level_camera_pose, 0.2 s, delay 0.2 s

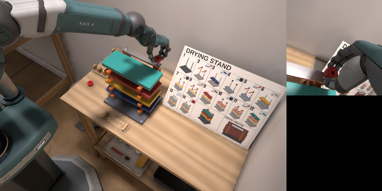R 60 601 657, 1 100 0, 84 -1 55, 23, tips 15 27 123, 24 64 125, 7 66 125. Base. Camera 874, 0 79 61, 100 -1 0
R515650414501600500584499555023t500500500i500500500m500500500 B500500500

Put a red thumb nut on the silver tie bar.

R515653414501600500584499555008t502519494i498491497m499489496
